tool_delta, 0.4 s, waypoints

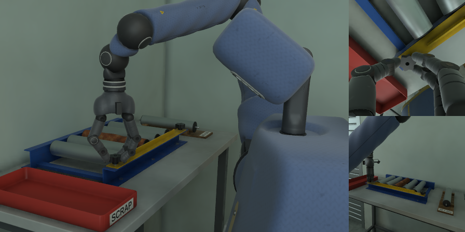R -154 331 1006, 0 100 0, 92 0 40, 22, tips 0 -24 176, 15 19 177, -15 22 177. Base. Camera 416, 1 21 98, 100 -3 0

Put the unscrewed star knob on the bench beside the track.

R499502498500500411485t500523490i500487495m500482494 B500500500
